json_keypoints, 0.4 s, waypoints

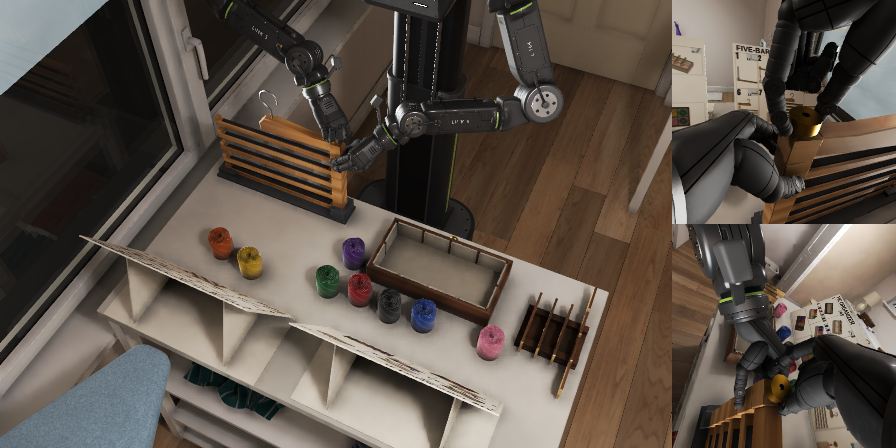R 415 -19 274, 0 1 -100, 50 87 1, 5, tips -2 27 105, 27 53 105, 5 38 58, -8 35 53, -18 33 48. L 418 -17 209, 0 -77 -64, -100 0 0, 23, tips 13 -19 105, 20 -54 106, 6 -55 105, -9 -36 47, -18 -35 43. Base. Camera 1435 551 1463, -53 -30 -79, -46 89 -4
{"right": {"points": [415.1, -20.5, 393.5, 408.8, -30.0, 273.4, 421.4, -7.9, 273.7], "thumb": [-2.2, 27.3, 104.8], "index": [26.5, 53.0, 105.0], "middle": [5.3, 37.6, 58.1], "ring": [-8.2, 34.7, 52.8], "little": [-18.4, 33.3, 48.0]}, "left": {"points": [418.3, 74.7, 286.3, 396.7, -17.3, 209.2, 439.7, -17.1, 209.0], "thumb": [12.9, -19.2, 104.6], "index": [20.2, -54.4, 105.7], "middle": [5.7, -55.0, 105.4], "ring": [-8.7, -36.1, 46.9], "little": [-18.4, -35.4, 42.6]}, "base": [0.0, 0.0, 0.000]}

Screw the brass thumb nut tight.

{"right": {"points": [415.1, -20.6, 393.6, 410.2, -27.7, 273.5, 420.1, -10.3, 273.7], "thumb": [12.5, 39.0, 103.8], "index": [19.1, 39.8, 100.6], "middle": [5.3, 37.6, 57.3], "little": [-18.2, 33.8, 47.6]}, "left": {"points": [418.2, 74.5, 286.5, 403.9, -17.3, 209.3, 432.3, -17.3, 209.2], "thumb": [15.4, -38.6, 99.3], "index": [19.2, -44.8, 102.8], "middle": [5.4, -48.8, 103.1], "ring": [-9.0, -35.5, 46.6], "little": [-18.0, -35.4, 42.5]}, "base": [-0.2, -0.2, 0.000]}
